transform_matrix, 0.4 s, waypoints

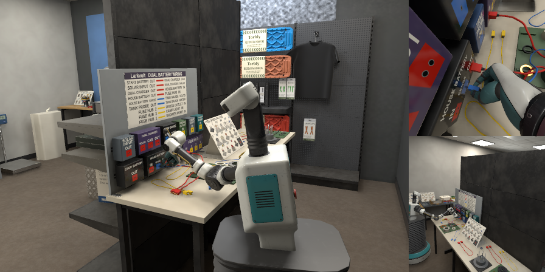R 607 -603 927, 66 14 -73, -22 -90 -38, 1, tips 15 37 124, 16 59 125, 7 46 63, -10 43 56, -22 42 51. Base. Camera 10 952 1453, 22 -95 -21, -98 -22 -2
matrix: 0.714 -0.224 0.663 0.607 -0.415 -0.899 0.142 -0.603 0.564 -0.377 -0.735 0.927; gripper: 0.001; thumb: 0.015 0.037 0.124; index: 0.016 0.059 0.125; middle: 0.007 0.046 0.063; ring: -0.010 0.043 0.056; little: -0.022 0.042 0.051
base: 0.000 0.000 0.000

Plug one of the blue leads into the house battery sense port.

matrix: 0.681 -0.219 0.699 0.611 -0.419 -0.899 0.127 -0.601 0.601 -0.379 -0.704 0.924; gripper: 0.000; thumb: 0.019 0.065 0.111; index: 0.021 0.030 0.110; middle: 0.007 0.046 0.062
